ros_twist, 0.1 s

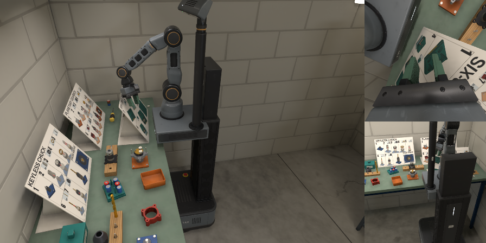R 289 28 244, -20 27 -94, 79 62 1, 32. Base. Camera 253 1312 915, -16 -83 -54, -98 19 1

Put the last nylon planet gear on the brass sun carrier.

twist: {linear: {x: -0.047, y: -0.256, z: -0.054}, angular: {x: 0.01, y: -0.01, z: -0.32}}
gripper: {position: 0.032}
cmd_vel: {linear: {x: 0.000, y: 0.000}, angular: {z: 0.00}}
